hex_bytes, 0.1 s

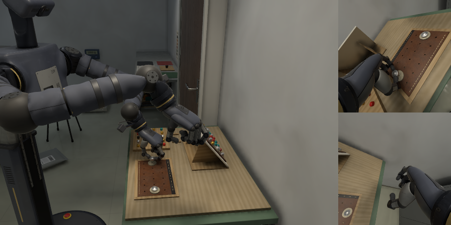R 52 371 639, 0 100 0, 98 0 -20, 28, tips 16 17 107, 16 77 108, 6 43 74, -10 40 66, -21 39 59. L -63 588 897, 0 100 0, -94 0 35, 9, tips 18 -30 107, 19 -63 108, 7 -45 63, -10 -43 56, -22 -42 51. Base. Camera 625, 0 39 92, 100 -1 0

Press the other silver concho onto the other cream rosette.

800800800800800800B4580080080080080080080080080080080080080080080080180E826800800800FFF800800800800800800800800800800800800800800800800800800
